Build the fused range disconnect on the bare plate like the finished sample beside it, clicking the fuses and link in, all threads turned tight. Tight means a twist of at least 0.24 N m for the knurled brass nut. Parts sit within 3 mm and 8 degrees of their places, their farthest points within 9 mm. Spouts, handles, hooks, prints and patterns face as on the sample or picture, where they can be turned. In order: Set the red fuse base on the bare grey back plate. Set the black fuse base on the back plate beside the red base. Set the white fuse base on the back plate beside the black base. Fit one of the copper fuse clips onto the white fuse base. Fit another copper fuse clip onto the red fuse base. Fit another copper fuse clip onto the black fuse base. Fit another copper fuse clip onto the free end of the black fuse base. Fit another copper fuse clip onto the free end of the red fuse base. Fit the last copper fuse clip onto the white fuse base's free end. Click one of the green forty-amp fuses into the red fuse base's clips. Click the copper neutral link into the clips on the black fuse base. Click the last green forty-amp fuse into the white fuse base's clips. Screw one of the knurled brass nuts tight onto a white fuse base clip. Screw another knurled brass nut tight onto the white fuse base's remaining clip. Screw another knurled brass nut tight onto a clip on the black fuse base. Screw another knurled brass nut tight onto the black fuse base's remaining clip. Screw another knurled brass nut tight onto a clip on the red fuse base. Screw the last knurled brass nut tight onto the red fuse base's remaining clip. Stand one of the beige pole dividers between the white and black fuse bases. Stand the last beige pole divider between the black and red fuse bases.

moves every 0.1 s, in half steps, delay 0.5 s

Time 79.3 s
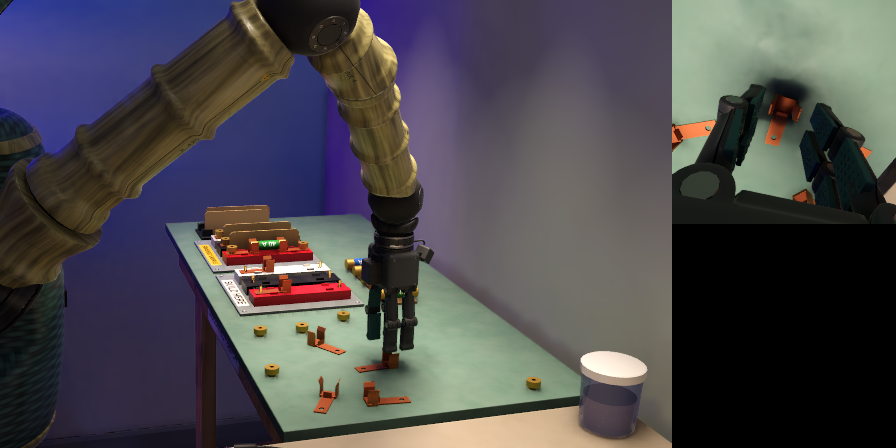C515 R524644606500600500540500408047e491511518

hold
R500500500
hold
R500500500500500500497
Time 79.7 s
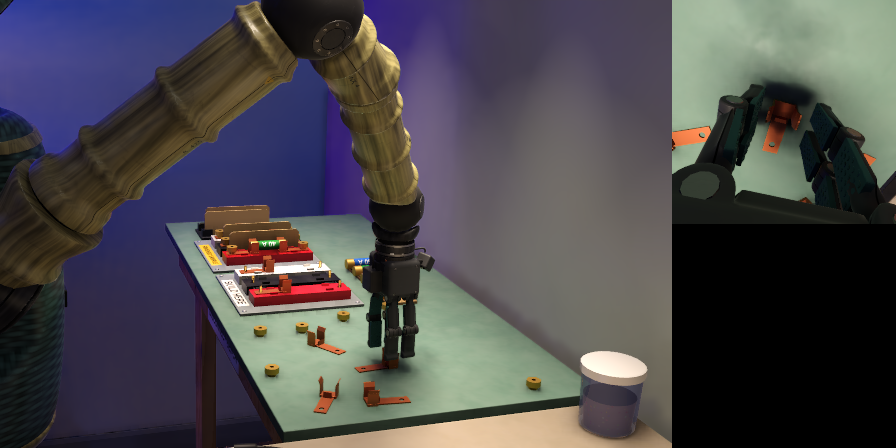C515 R525649606500600500540500408046e493513521

R500500500500500500497
R500500500500500500497
R500500500500500500497
R498500501500500500497
R498500501500500500497
R500500500500500500497
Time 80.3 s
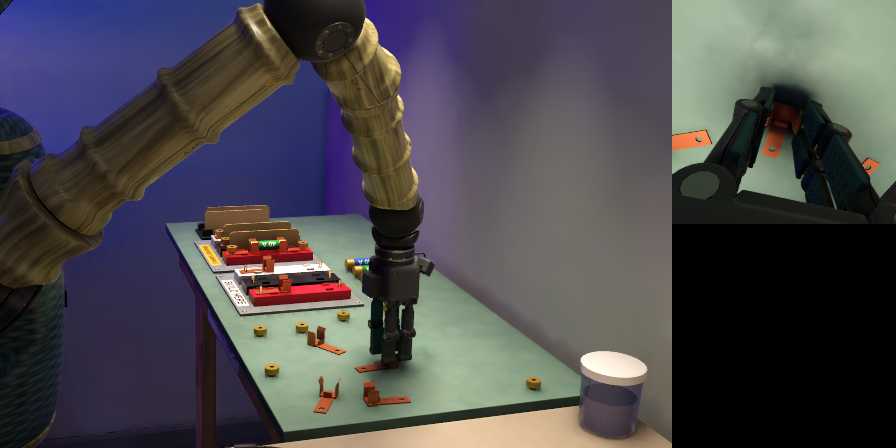C515 R525649606500600500540500408030e493513521

R500498500500500500497
R498480501500500500497
R495458507500500500497e488486486
R482432528500502500497e479476497
R467420554500502500497e471466519
R450432584500502500497e471468550
R441456601498504501497e476478575
R436480608498504501497e481486589
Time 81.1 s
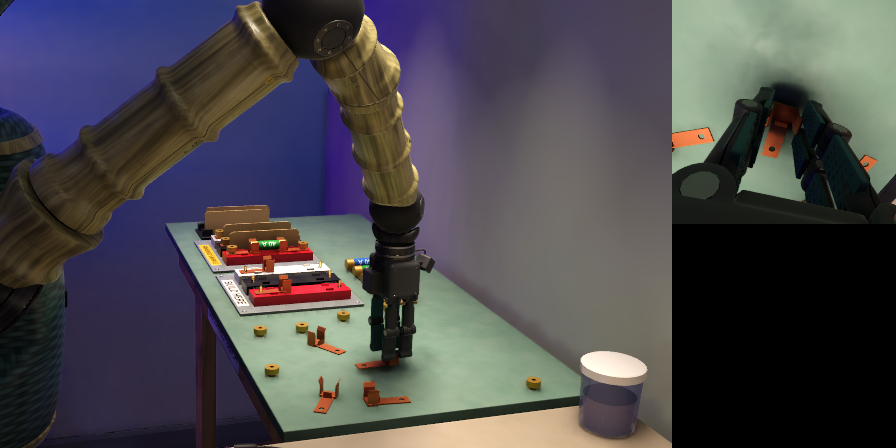C515 R525645607500600500540500408030e491511520

R435492609500504500497e481492596
R432498612e480496598
R432500612503502500497e479502596
R432502612503504500500e476504596
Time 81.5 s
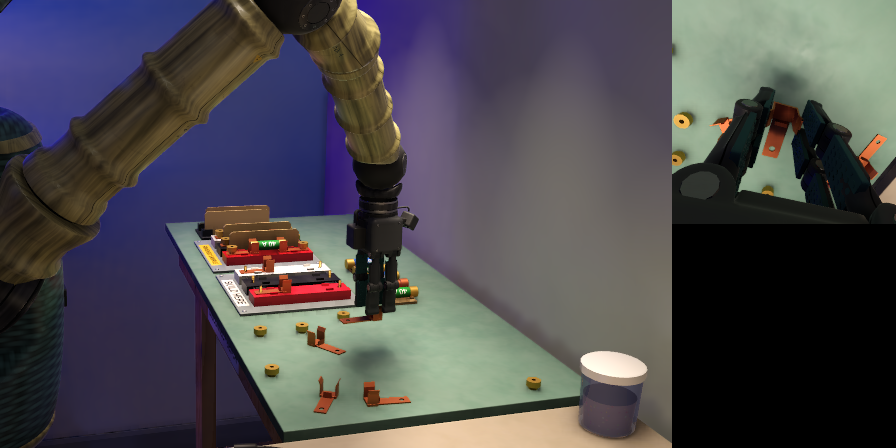C515 R513631625500600499537500407030e485505529

R433502610503504500497e473508596
R432500609500504500497e469512594
R433500610500504500497e468516592
R435502609503502500497e468518589
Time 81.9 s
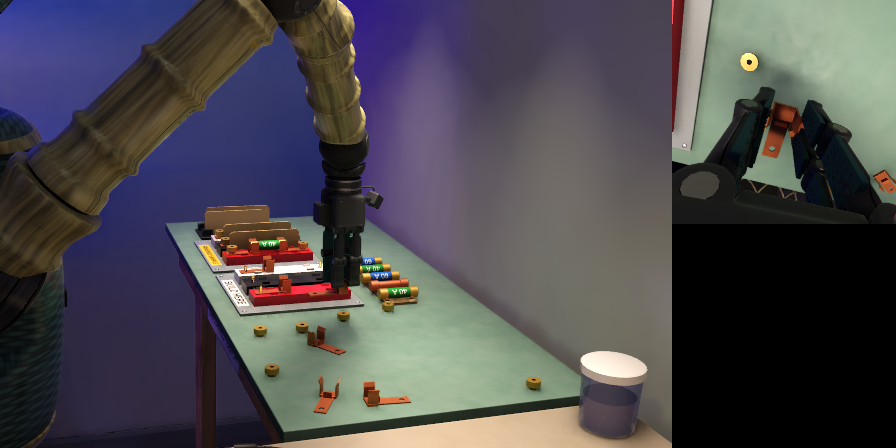C515 R499630649500600499535499406030e480504551

R438506604503502500500e468522587
R447518586e473526577
R459530566503502500497e480528564
R475534539e491524542
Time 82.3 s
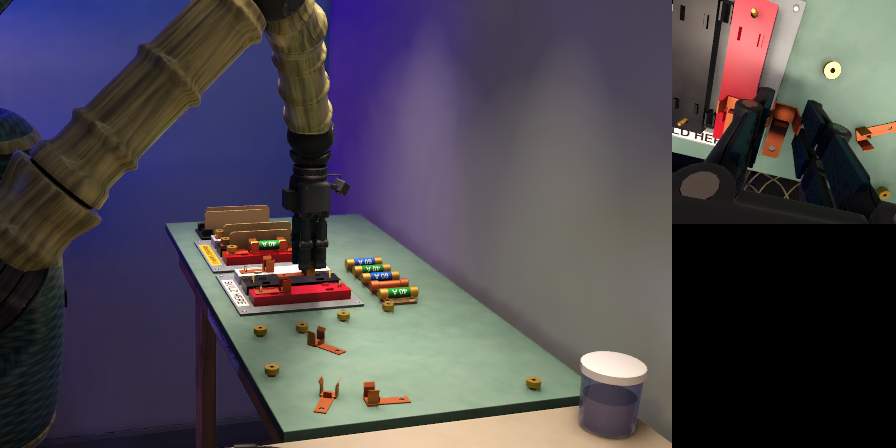C515 R484630674500600499532499405030e474506572

R491528518
R498516501500500500500
hold
R500500500
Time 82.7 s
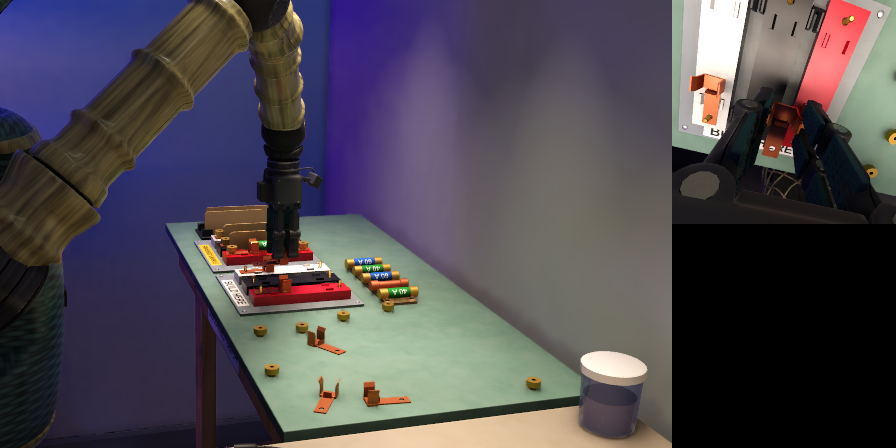C515 R474634690500600499531499405030e467512589

hold
hold
R502502499
R502506499500500500497
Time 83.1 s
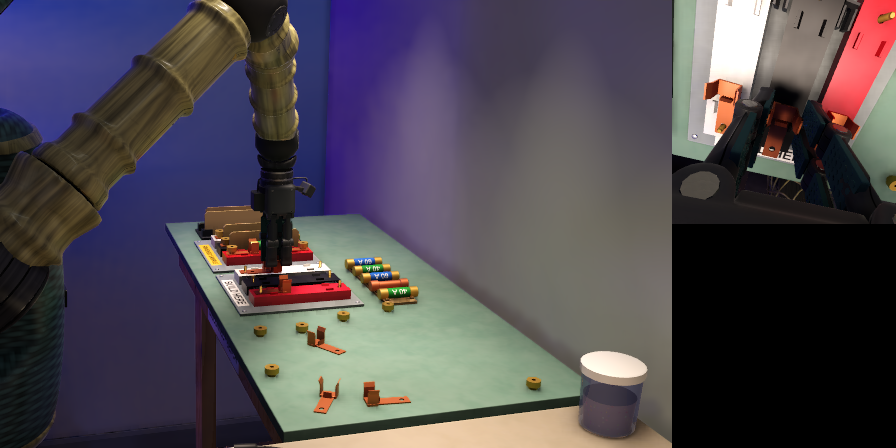C515 R473638692500600500531500405030e467514592

R500508500500500500497
R500508500500500500497
R500508500500500500497
R500508500500500500497
R500510500500500500497
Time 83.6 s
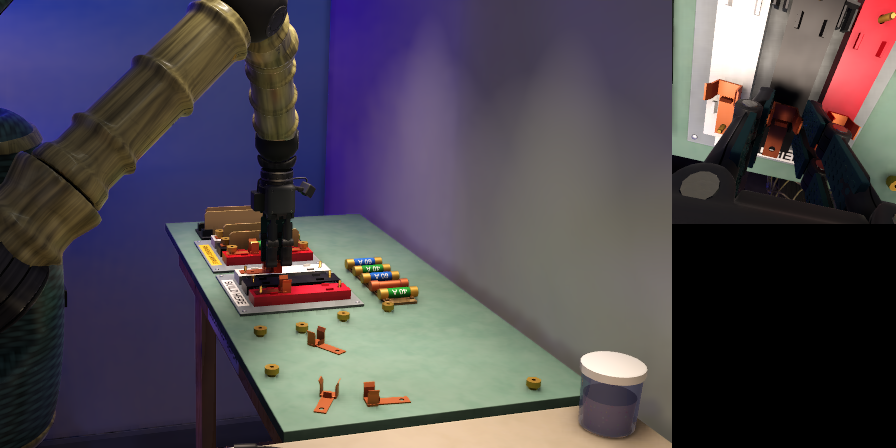C515 R473639692500600500531500405030e467514593

R500510500500500500497
R499508498500500500497
R499508498500500500497
R500508500500500500497
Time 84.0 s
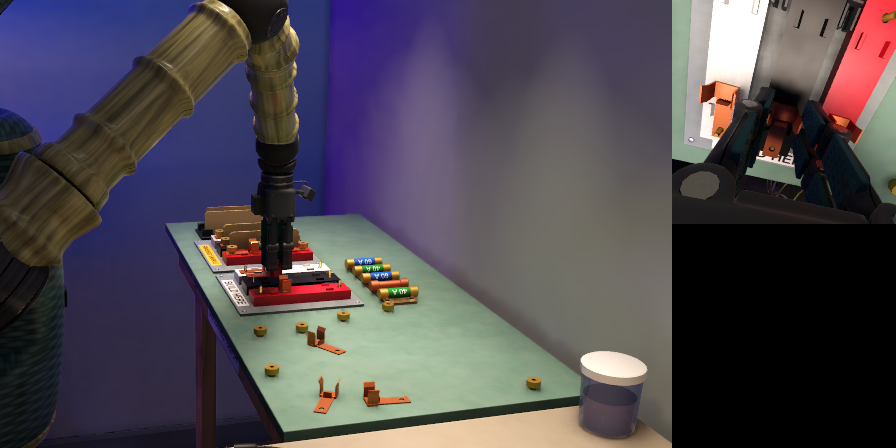C515 R473640692500600500531500405030e467515594

R500508500500500500497
R500500500
hold
R500500500500500500497
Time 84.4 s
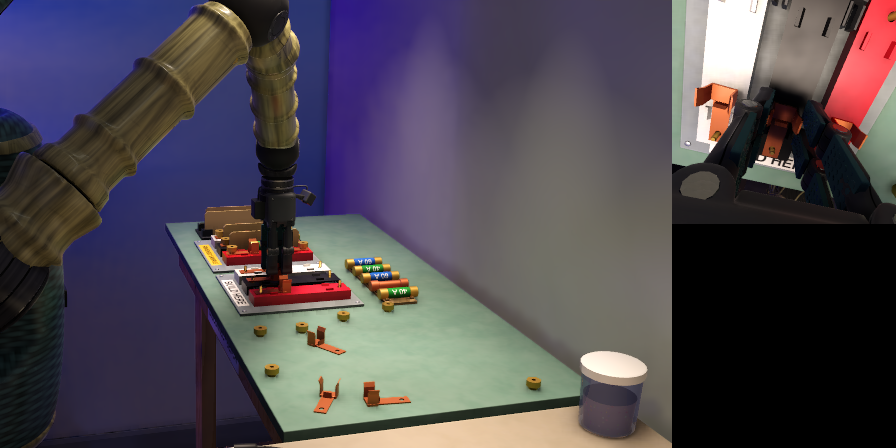C515 R473643692500600500531500405030e468516594

hold
R500500500500500500497
R500500500500500500497
R500500500500500500510
hold
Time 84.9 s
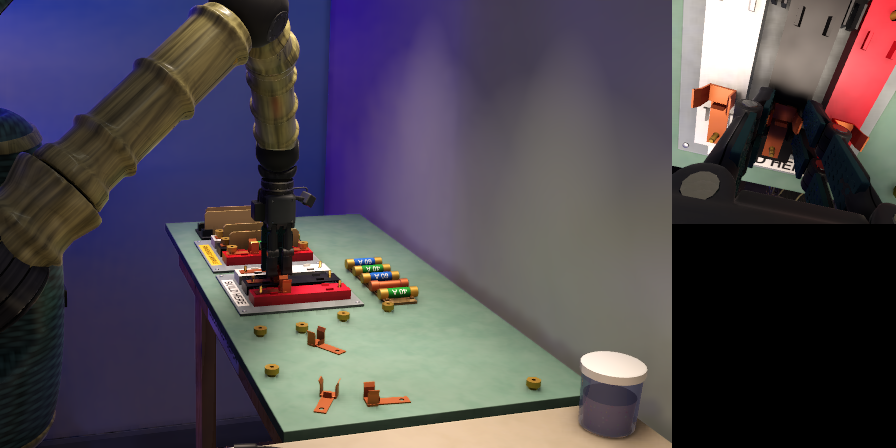C515 R473643692500600500531500405030e467516594

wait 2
R498496501
R500482500500498500500
R502466493500498500507
R508454462500492500500
R516454429500486500500e518460425
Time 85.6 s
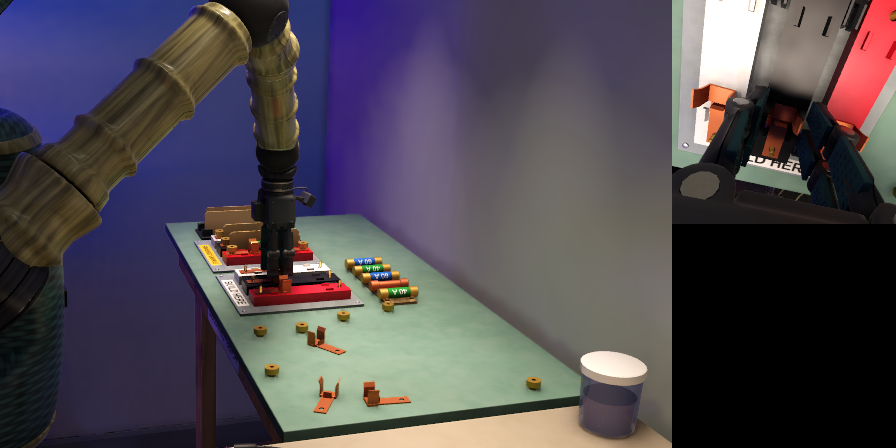C515 R473643692500600500531500405040e467516594

R523470403500480500500e531464409
R527488389500476500500e536472402
R528498383498474501500e536478400
R528500383498472501500e535482398
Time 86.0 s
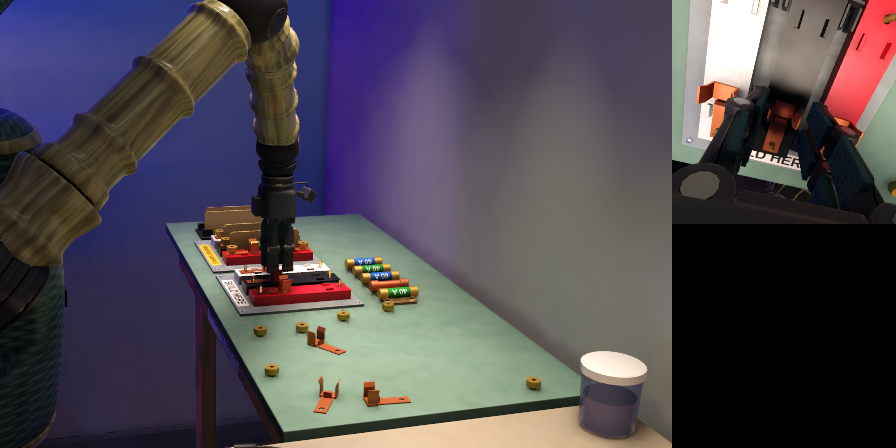C515 R473638691500600500532500405043e467512590

R528500383498468501500e535488395
R528500383497468500500e532494392
R529500382497468500500e529498388
R528500380497466500500e526502384
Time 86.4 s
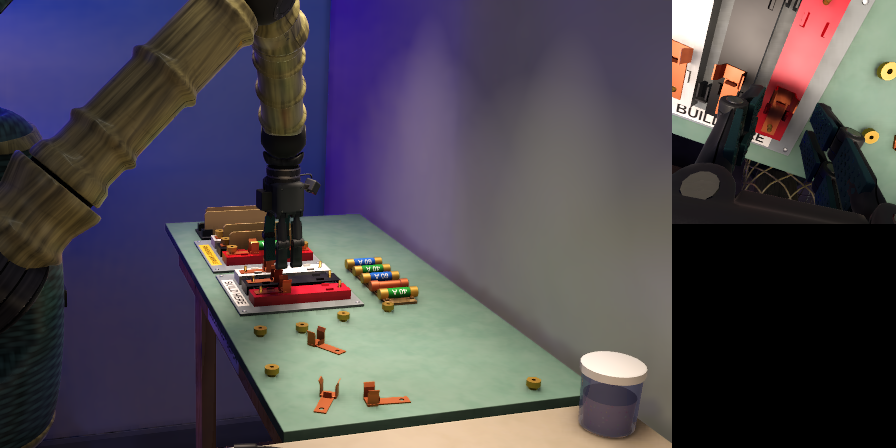C515 R479633666500600501549500413047e474505569

R526500382498466501500e523506381
R528500383498466501500e519510380
R528500383497468500500e514516376
R528500383497468500500e510520375
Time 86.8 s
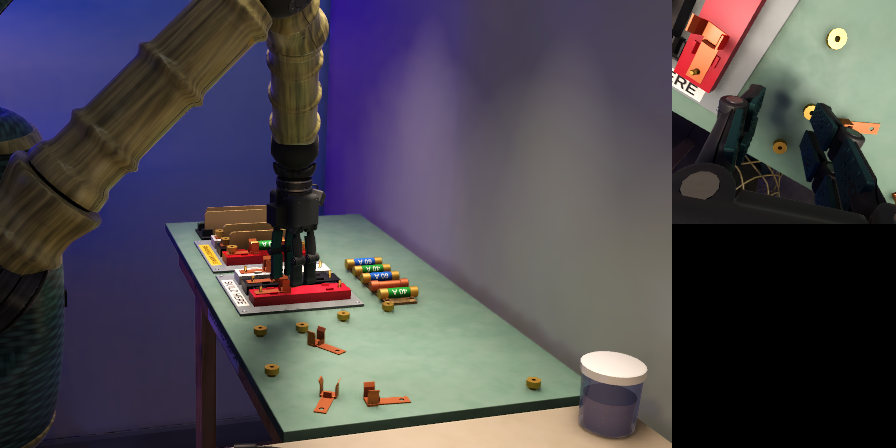C515 R484633644500600501566500425047e481503545

R528500383497470500500e503524372
R528502383497472500500e497528372
R527510386497474500500e492534379
R527520394497476500500e493536391
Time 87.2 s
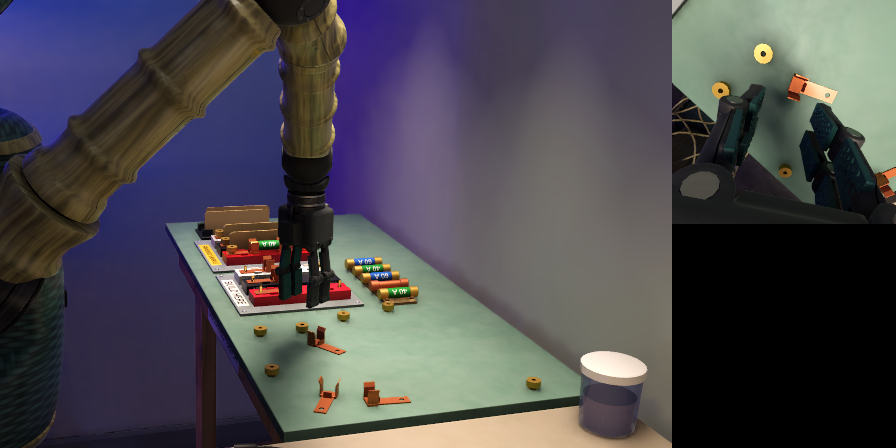C515 R490633618500600501583501445047e485505517

R519534417497482500500e499536420
R514542442497488500500
R508540470497492500500
R504528489
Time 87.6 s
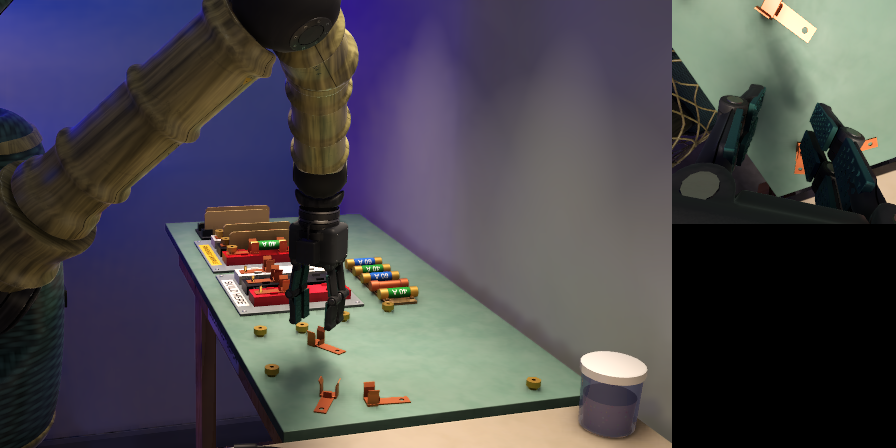C515 R496634590500600501594500467047e485512489

R500514497499498498500
R500504500
hold
hold
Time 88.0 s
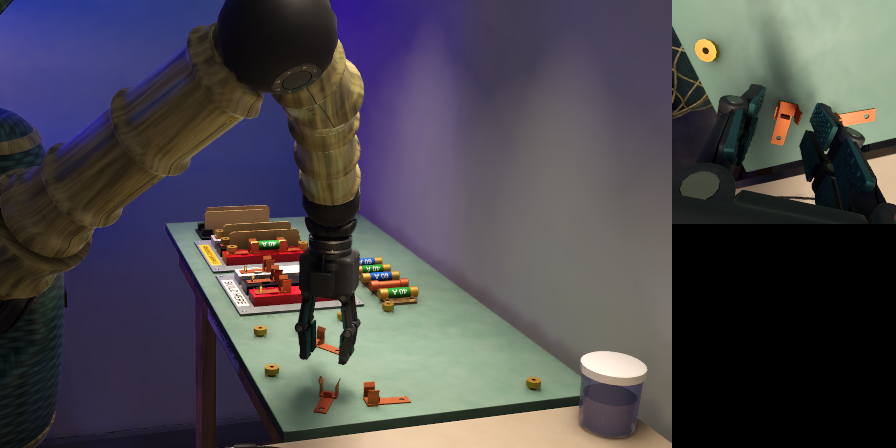C515 R500642576500600500597500477047e486519477

R500510500
R502520499500498500500
R503526500
R503524500500500500480
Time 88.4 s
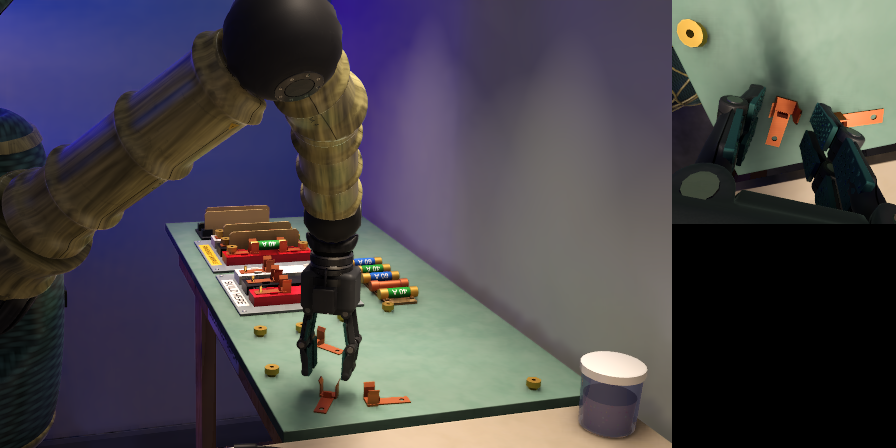C515 R500644576500600500597500478047e486519478

R500516500
Re506508498
hold
R500502500
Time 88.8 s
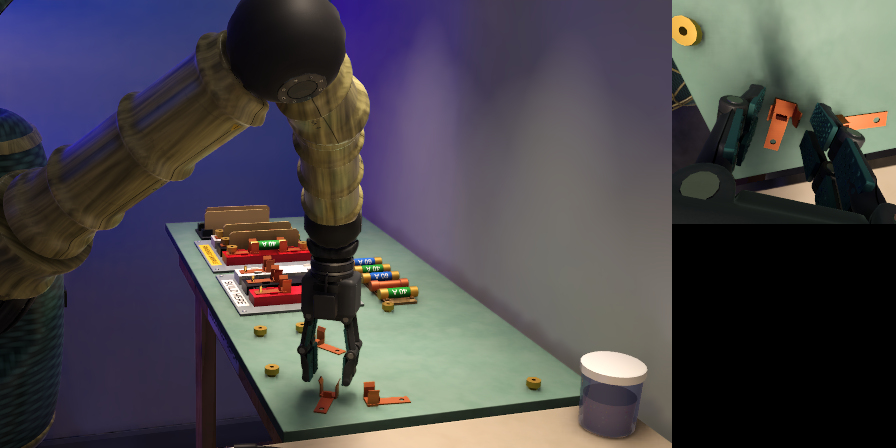C515 R500648576500600500598500479047e488520479

R500502500500500500497
R500502500500500500497
R500502500500500500497
hold
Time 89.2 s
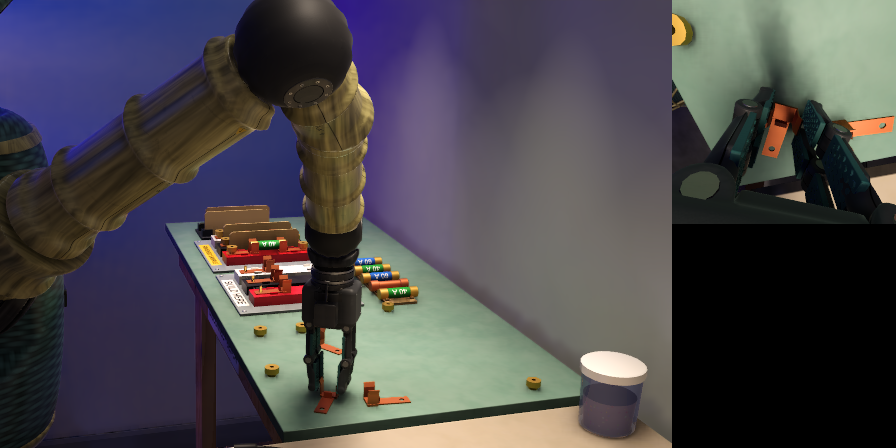C515 R500649576500600500598500478030e489521480

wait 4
R498484501500496500500
R498464507500492500500
R496442532500482500500
R493430563500468500500e499482530
R492446593498458501500e516488562
R489470611498452501500e529494591
R486488621501446502500e537504604
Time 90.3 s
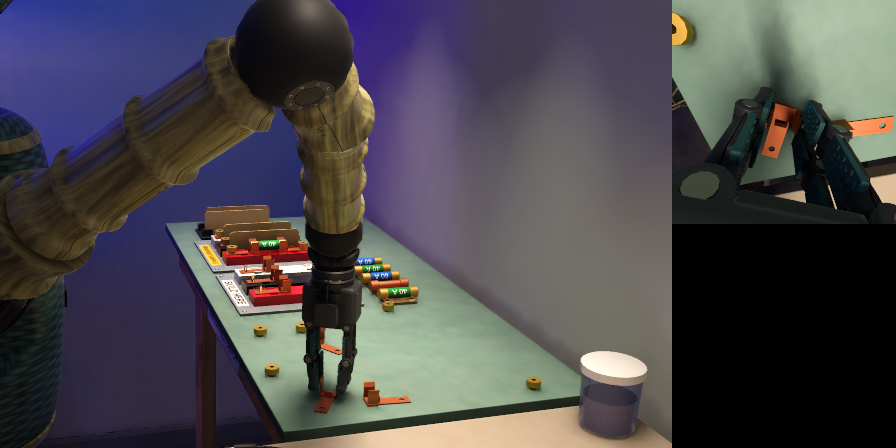C515 R500647576500600500598500480030e487520478

R486496624501440502500e539512606
R486500621501438502500e536520605
R488502622503434500500e533526602
R488502622503432500500e531532602
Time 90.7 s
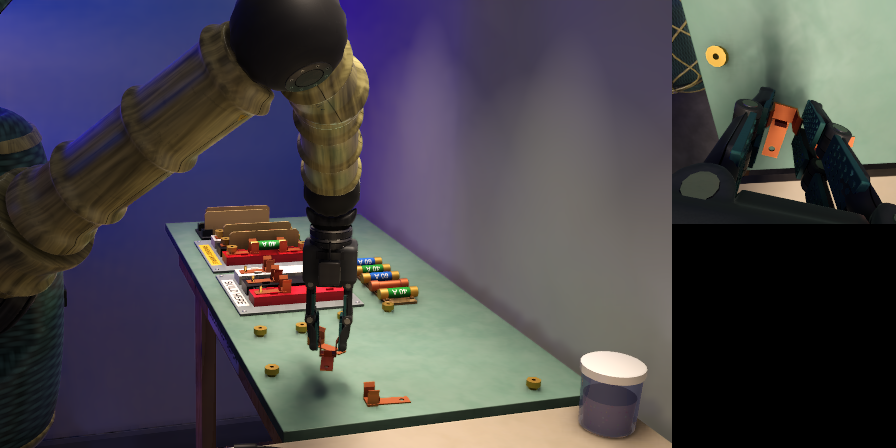C515 R498634594500600499599500510030e490517492

R486502621502432499500e528536602
R486502621502432499497e522538601
R486502621501432502497e518540602
R488502622501434502497e512542605
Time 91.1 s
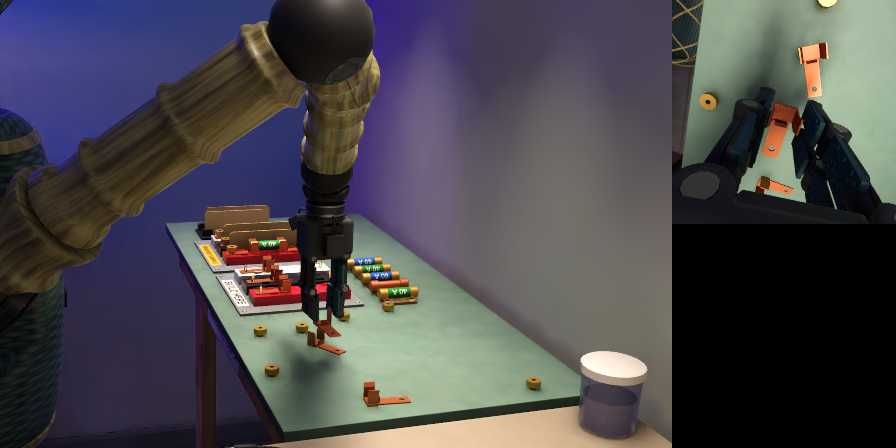C515 R496634620500600499584501554030e498520515

R488502622502436499497e508544603
R486502621502438499500e502546602
R488502620502442499497e496546602
R489502618502448499500e490544600
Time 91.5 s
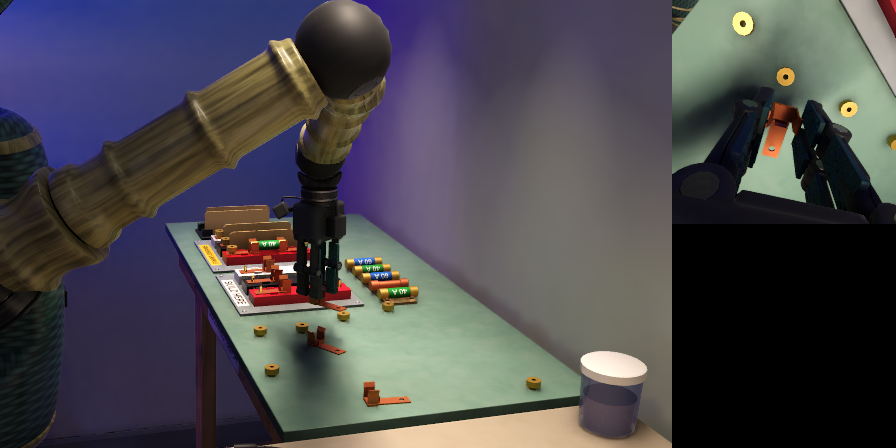C515 R493634643500600499552501585030e502528538

R488502614502452499497e484542597
R489508596503462500500
R492512575503474500500
R496518548502484499500
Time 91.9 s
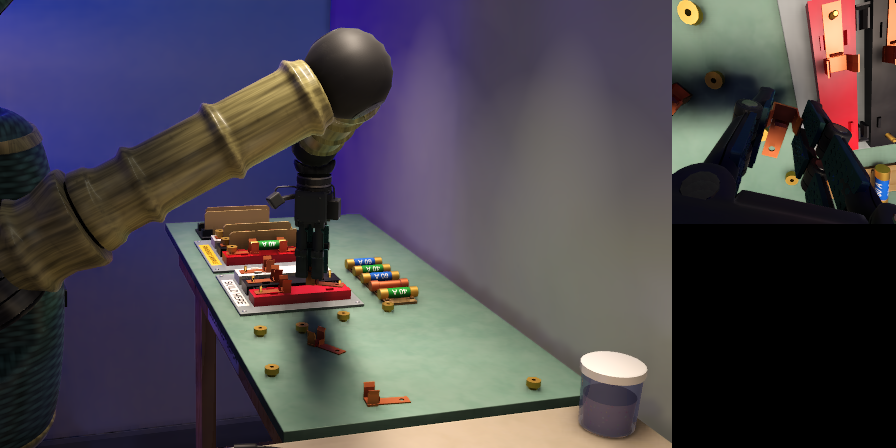C515 R490634673500600499502501600030e503538561

R499520524502490499500
R499516508
hold
hold
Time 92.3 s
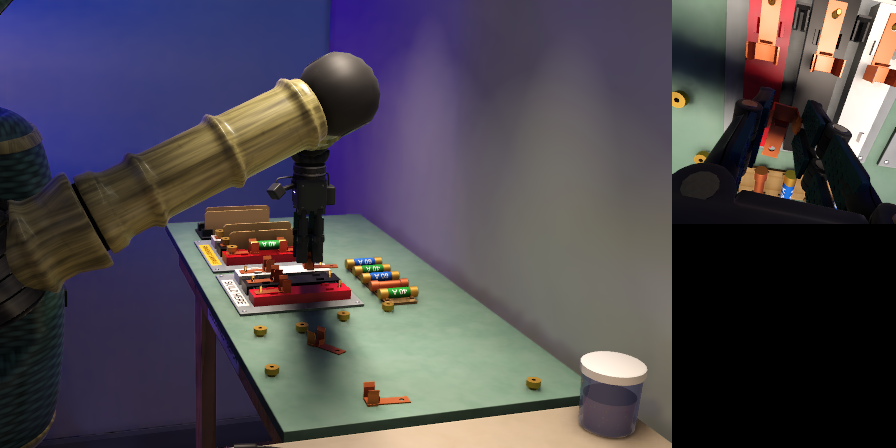C515 R488635692499600499475500597030e499546579

hold
hold
R503502500500498500500
R504504499
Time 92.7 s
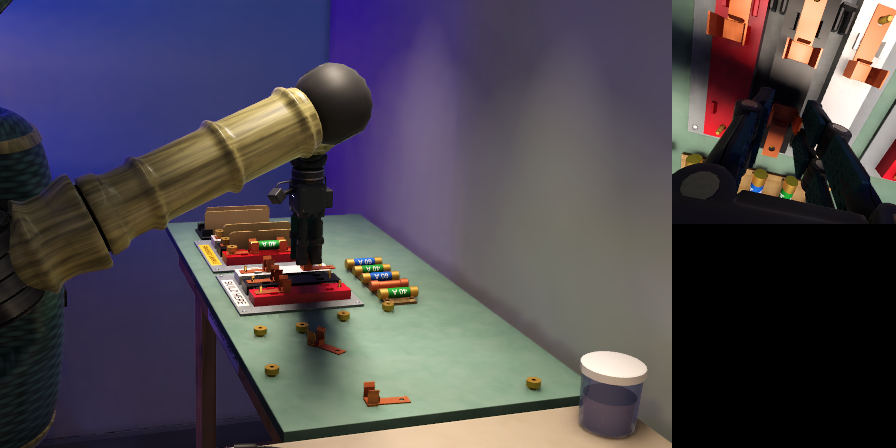C515 R488638697500600500469500595030e499548582

R503506500
R500508500
R500508500
R500508500
R500508500e504510502
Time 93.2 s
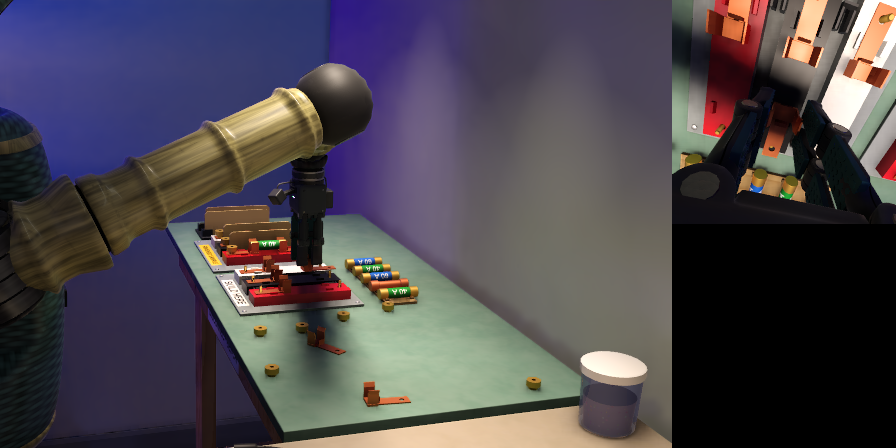C515 R488638697500600500468500595030e499548582

R499510498
R499510498
R500508500
R498508501
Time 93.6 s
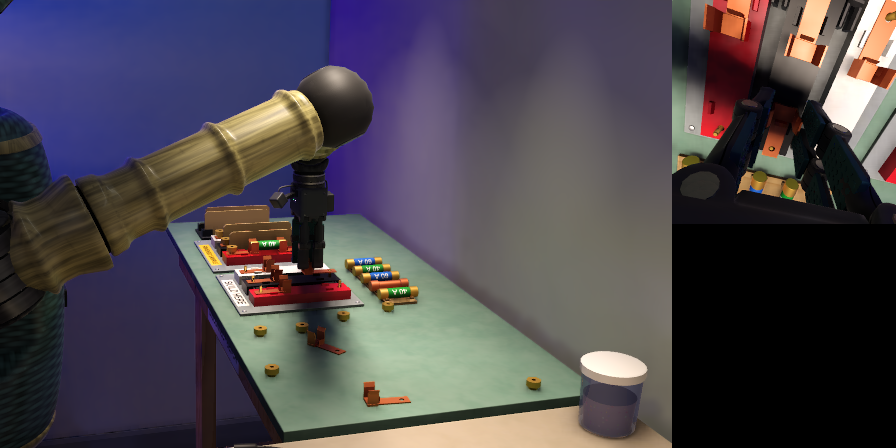C515 R489640697500600500468500595030e499549582

R500508500
R500500500
hold
R500500500500500500497
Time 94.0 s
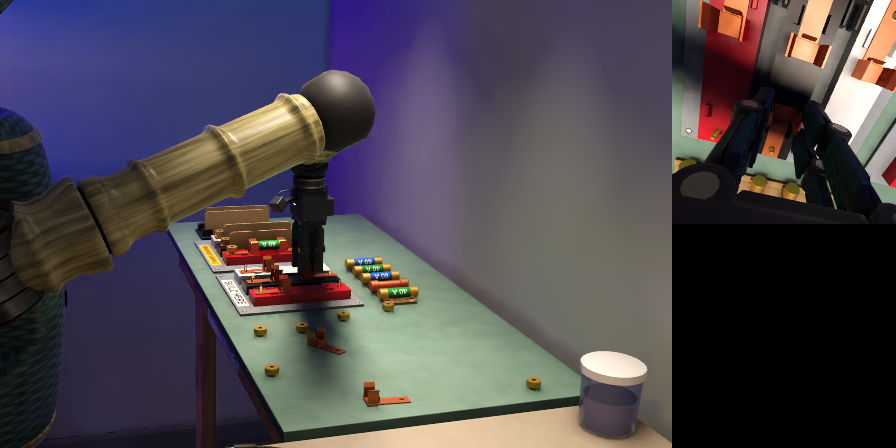C515 R489642697500600500469500595030e500551583

hold
R499500498500500500497
R500500500499500498497
R500500500499500498510
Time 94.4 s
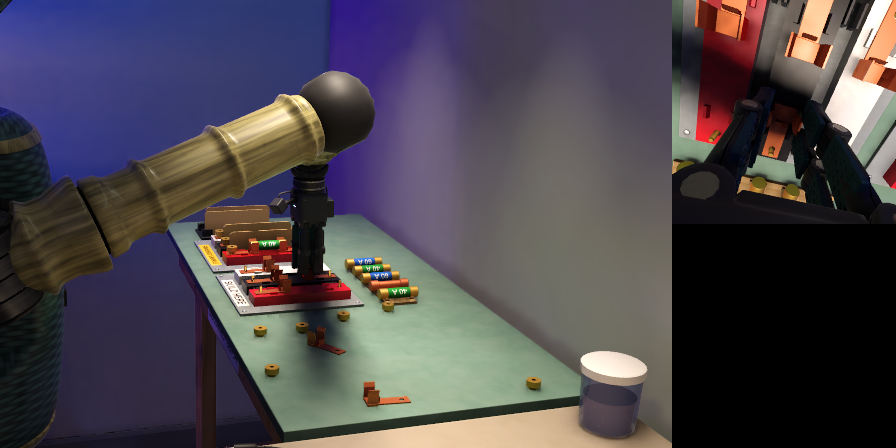C515 R489643697500600501469499595030e500551583

hold
hold
hold
R498496501
R497482500
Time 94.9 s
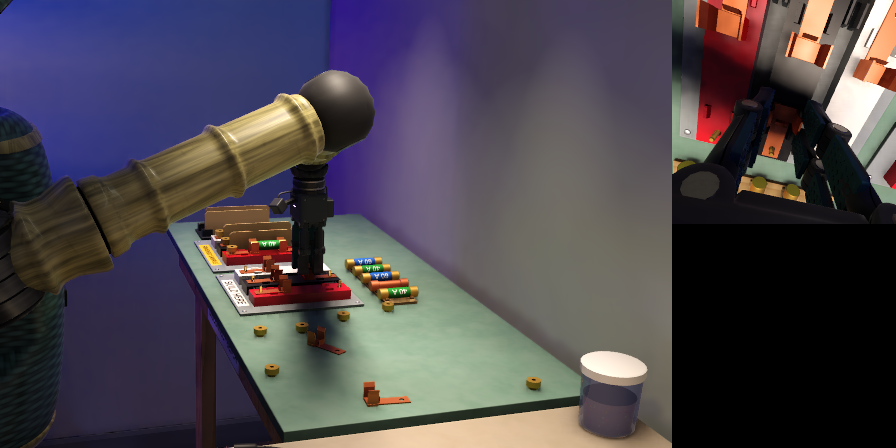C515 R489643697500600500469500595035e499550583

R501464494500504500507
R503454463500514500500
R505454425500526500500e515454428
R508470394501538502500e521454404
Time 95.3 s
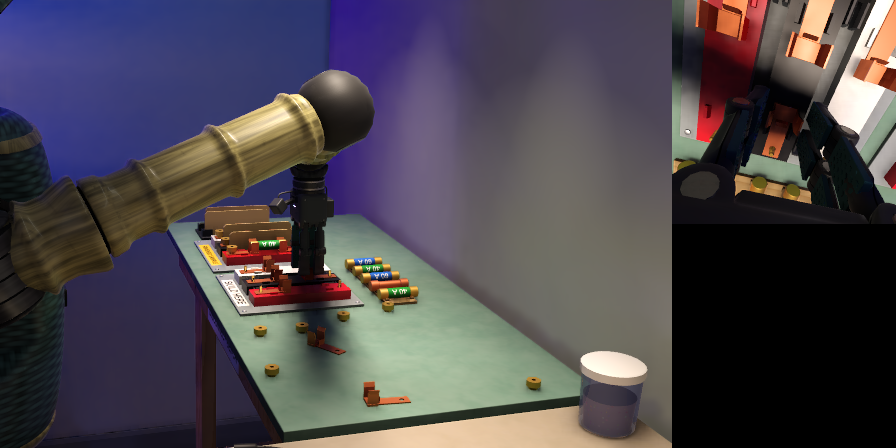C515 R489642697500600500469500595040e499550583

R511488382501546502500e519456395
R510498377498552501500e512456393
R508500376498554501500e507458396
R508500376498554501500e502460394
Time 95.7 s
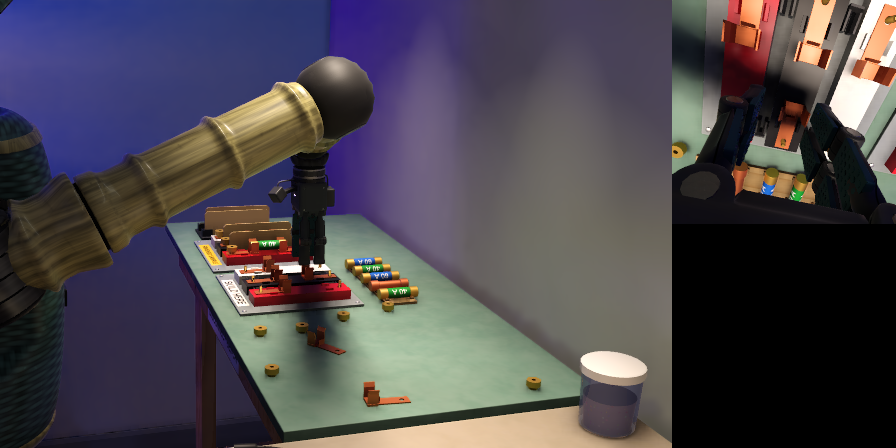C515 R489633686501600500482500598047e500543574

R510502375498554501500e497462393
R510510377498552501500e494470396
R508518384498548501500e495480403
R507532406498538501500e498492429
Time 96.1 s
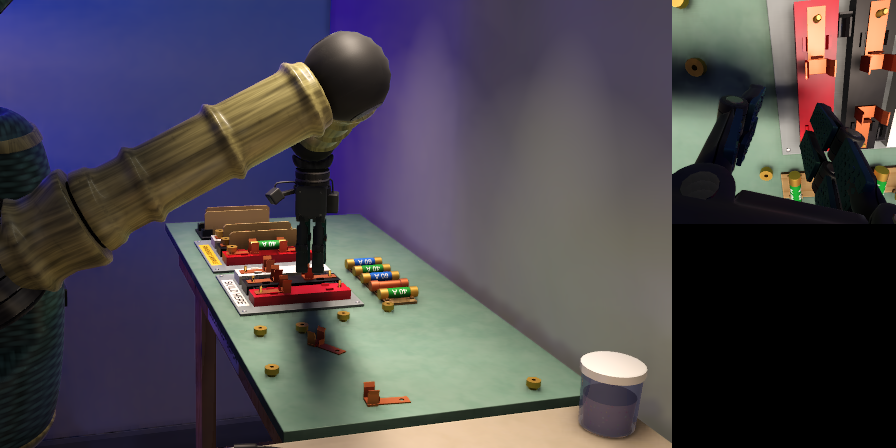C515 R491632659500600501521499598047e503533551

R506544432497526500500e503502456
R503542463497516500500
R500532484498510501500
R499518496
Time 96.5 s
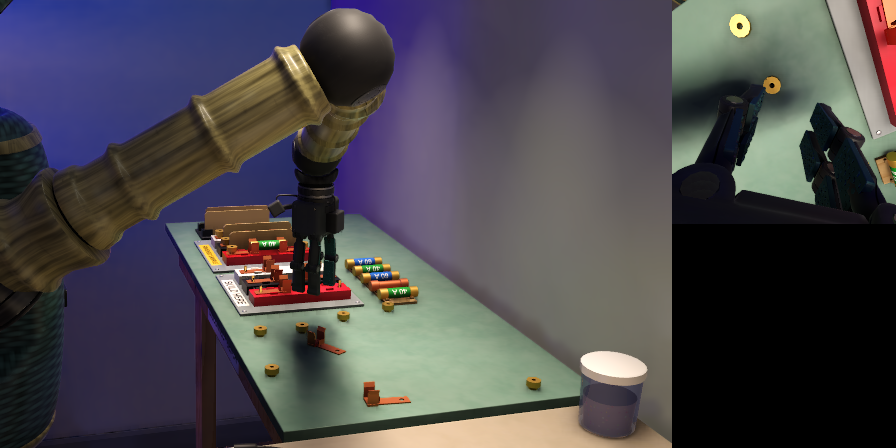C515 R493634636500600501552499586047e502526528

hold
R500500500499500498500
hold
R498500501
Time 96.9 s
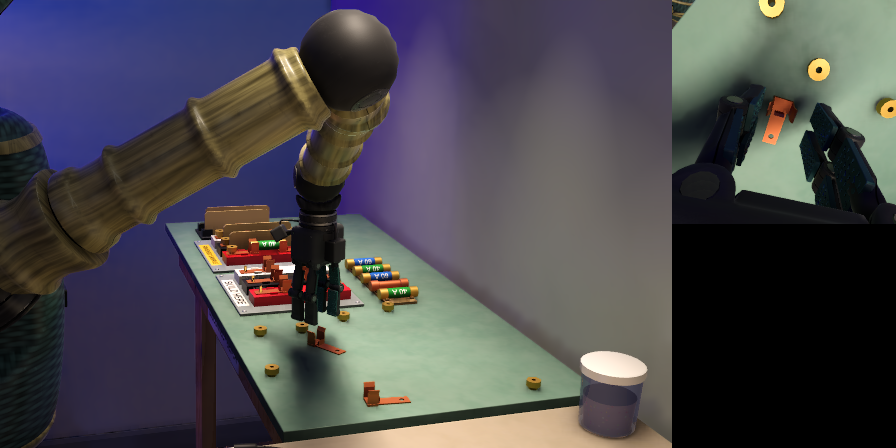C515 R494643627499600500564500577047e503527522

R501508502
R504518499
R503524497
R502524499500500500480
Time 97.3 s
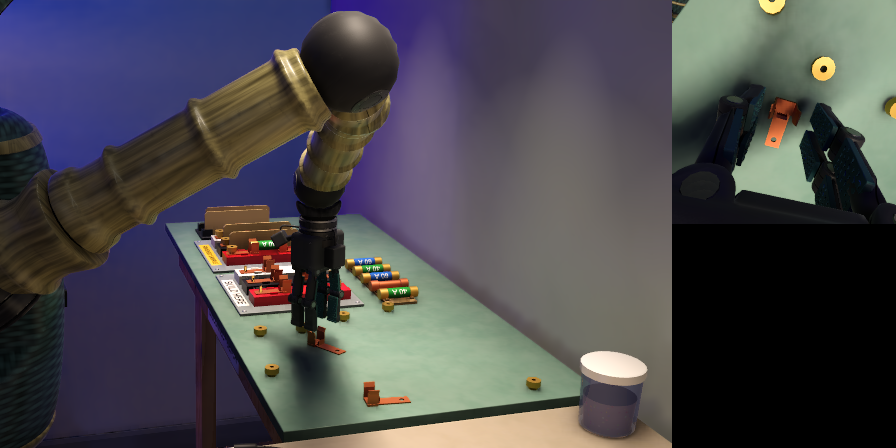C515 R494644626500600500564500577047e503527523

R500516500
R498508501
hold
hold
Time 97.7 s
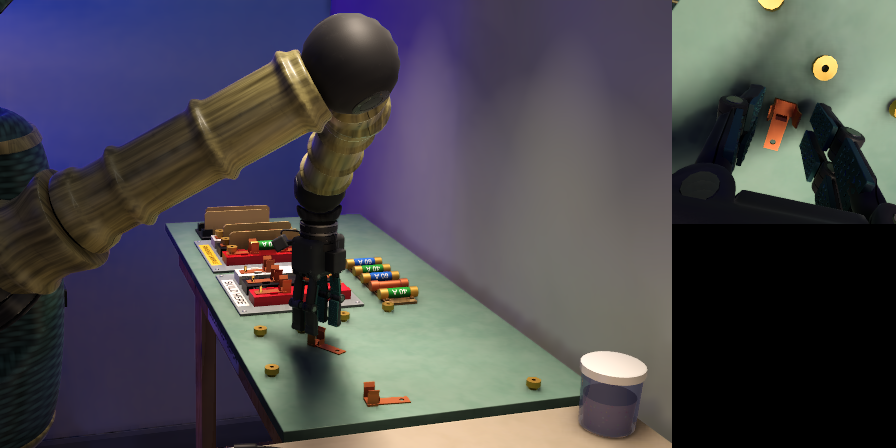C515 R494647626500600500564500577047e504529524

R498486501500498500496e501500492
R498466507500492500500e497494487
R500442531500478500500e495490504
R499432561500464500500e496492529
R496446592500450500500e502506561
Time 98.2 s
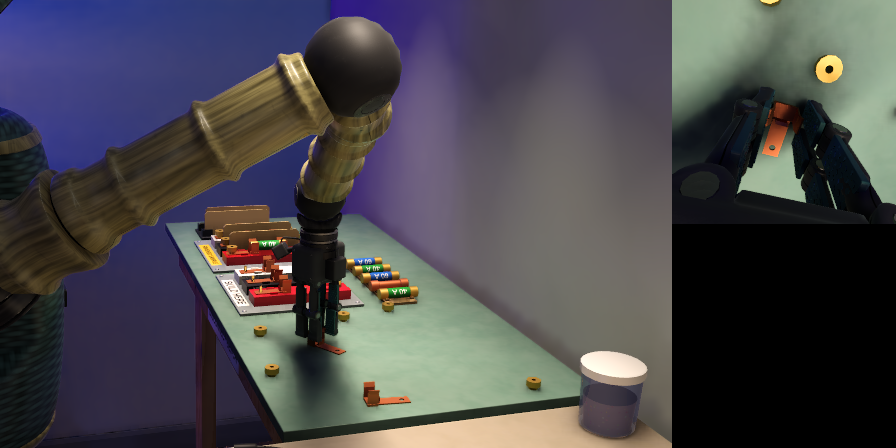C515 R494649626500600500564500577030e504529525

R496470610500442500500e506522586
R498488619500438500500e508534600
R496496620500436500500e508542600
R497500618500438500500e504544598
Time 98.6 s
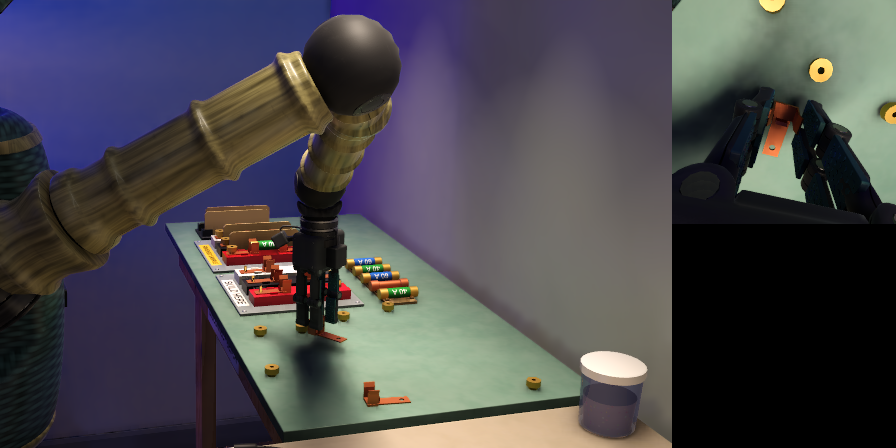C515 R494638633500600500551500586030e503528526

R497502612503444500500e499542592
R496508595503456500500e496536579
R496512573502468499500e494532565
R499518545502480499500
